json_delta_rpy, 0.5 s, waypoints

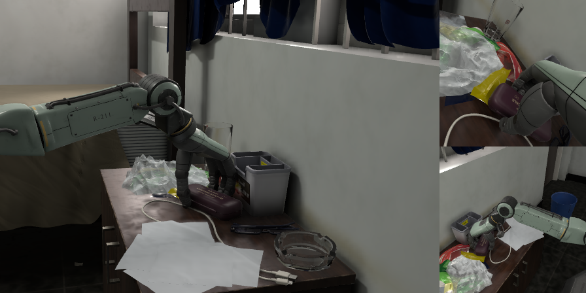R 672 178 19, 1 -3 -100, 91 42 -1, 59, tips 19 19 149, 27 96 150, 5 97 150, -16 96 146. Camera 373 -819 394, 31 92 -24, 95 -31 4

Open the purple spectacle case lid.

{"arm": {"position": {"x": -2.5, "y": -1.9, "z": -3.1}, "rotation": {"roll": 0.2, "pitch": 4.3, "yaw": 0.0}, "grip": 0.33, "thumb": {"thumb_x": 0.9, "thumb_y": 16.3, "thumb_z": -2.3}, "index": {"index_x": 0.0, "index_y": -10.1, "index_z": -1.5}, "middle": {"middle_x": 0.0, "middle_y": -7.1, "middle_z": -1.2}, "ring": {"ring_x": 0.0, "ring_y": -2.9, "ring_z": 0.1}}}
